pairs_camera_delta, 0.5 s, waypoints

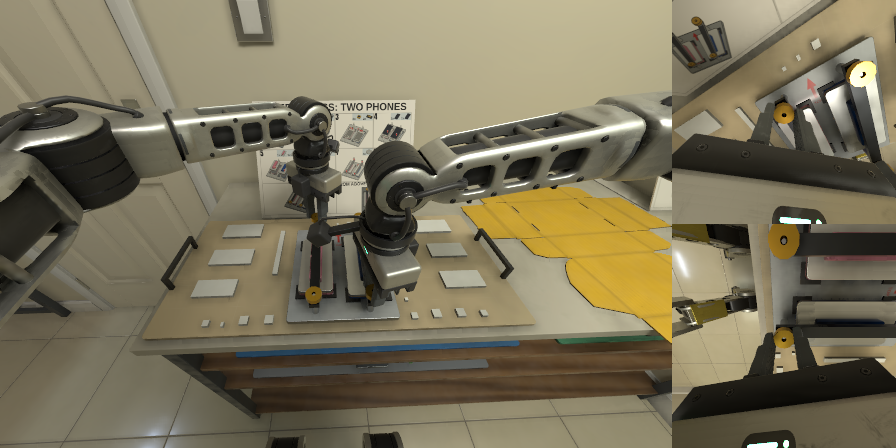R 63 109 370, 0 75 66, -26 -64 72, 25. L -45 -20 515, 1 75 66, 76 43 -49, 27. Base. Camera 1229, 0 -75 -66

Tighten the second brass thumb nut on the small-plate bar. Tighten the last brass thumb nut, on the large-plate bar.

R: position x=+0 y=-1 z=+0 rotation rx=+0.1 ry=-31.0 rz=-27.3 grip=+10 | L: position x=+0 y=-1 z=+0 rotation rx=-0.2 ry=-30.7 rz=-27.2 grip=+15 | base forward=+0 left=+0 turn_left=+0.0
